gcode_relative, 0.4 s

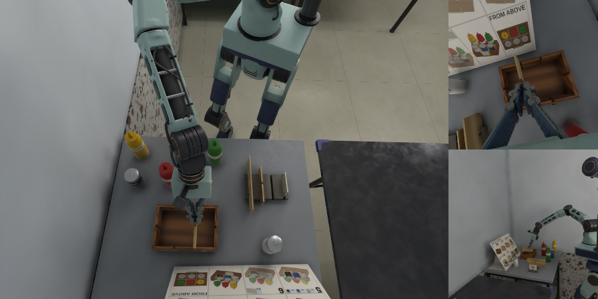R 671 82 122, 38 18 -91, 42 -91 0, 4. Base. Camera 759 194 872, -39 -16 -91, -43 90 3

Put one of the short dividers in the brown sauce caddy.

G91 G1 X0.0 Y-2.0 Z-6.2 A0.4 B-0.3 C-0.3 S0.0
